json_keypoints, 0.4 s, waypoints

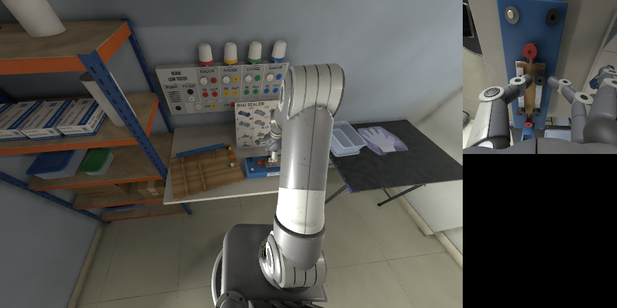R 577 -54 950, 0 -1 -100, 99 15 0, 29, tips 0 -27 175, 30 114 166, 0 26 178, -30 115 165. Base. Camera 15 158 1683, 61 1 -79, 2 -100 0
{"arm": {"points": [576.4, -53.0, 1070.1, 552.4, -57.7, 950.0, 601.3, -50.1, 950.2], "thumb": [0.0, -26.9, 175.4], "index": [30.3, 113.7, 165.8], "middle": [0.0, 25.9, 177.9], "ring": [-30.3, 114.8, 164.5]}, "base": [0.0, 0.0, 0.000]}

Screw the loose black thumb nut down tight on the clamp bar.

{"arm": {"points": [576.8, -53.2, 1071.5, 564.0, -75.5, 951.7, 589.7, -32.4, 951.4], "thumb": [0.0, -27.8, 176.0], "index": [30.3, 123.3, 157.8], "middle": [0.0, 25.6, 177.6], "ring": [-30.3, 124.2, 157.6]}}
